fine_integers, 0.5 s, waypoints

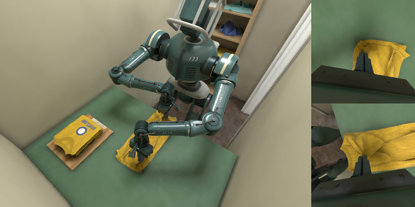R 285 32 871, 1 5 -100, 100 6 1, 2. L 575 74 841, 21 10 -97, -1 -100 -10, 2. Base. Camera 824 320 1633, -56 -38 -73, -59 81 3
28515,3242,87086,-21343,-22622,-689,219,57541,7409,84140,-30272,259,-3134,200,0,0,0

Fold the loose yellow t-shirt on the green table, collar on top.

29246,576,85502,-20539,-22858,-1235,0,57799,5070,82938,-29442,347,-3153,0,2,1,0
